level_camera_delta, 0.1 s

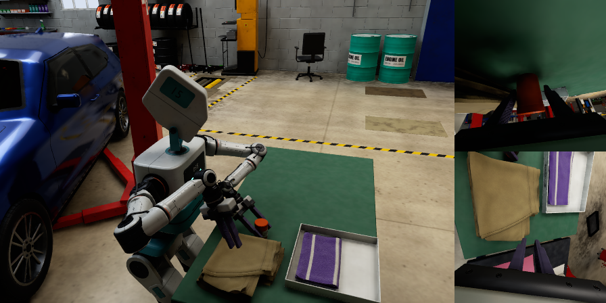R 4 811 968, 37 91 -21, 79 -42 -45, 21. L 137 985 1257, 66 60 -45, 57 0 82, 73. Base. Camera 1022, -1 42 91, 100 3 0

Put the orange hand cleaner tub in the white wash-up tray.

R500500500 L500500500500500500494 B500500500
